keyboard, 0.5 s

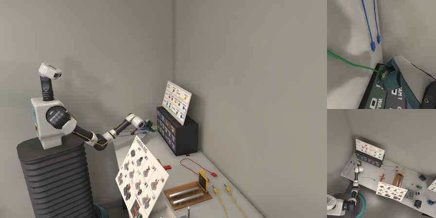R -103 764 1616, 72 65 24, -30 -3 95, 2, tips 15 35 124, 16 60 125, 7 45 63, -10 43 56, -22 42 51. Base. Camera 824, -1 33 94, 100 2 0

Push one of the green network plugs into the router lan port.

> d13 f9 w4 q1 x2
